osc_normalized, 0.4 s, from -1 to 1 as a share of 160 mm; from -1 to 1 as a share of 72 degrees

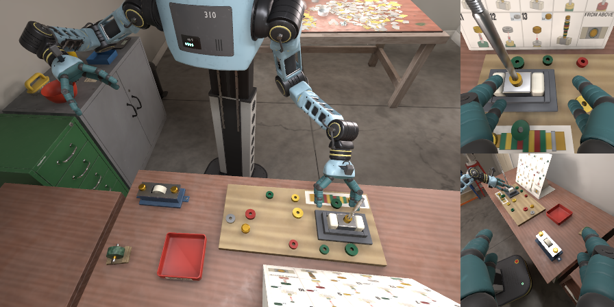R 388 -235 383, 24 80 -55, 92 -37 -12, 112, tips 19 -66 131, 19 66 131, -19 66 131, -19 -66 131. L 360 500 110, 71 16 -69, 21 -98 0, 89, tips 19 53 131, 19 -52 131, -19 -52 131, -19 52 131. Base. Camera 784 346 775, -59 -26 -76, -34 94 -6

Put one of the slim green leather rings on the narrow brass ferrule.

[-0.002, -0.005, 0.000, 0.000, 0.000, 0.000, -1.00, 0.000, 0.000, 0.000, 0.000, 0.000, 0.000, 0.000, 0.000, 0.000, 0.000, 0.000, 0.000, -0.087, -0.552, 0.063, -0.007, 0.033, -0.180, -0.62, 0.000, 0.000, 0.000, 0.000, 0.000, 0.000, 0.000, 0.000, 0.000, 0.000, 0.000, 0.000, 0.000, 0.000, 0.000]
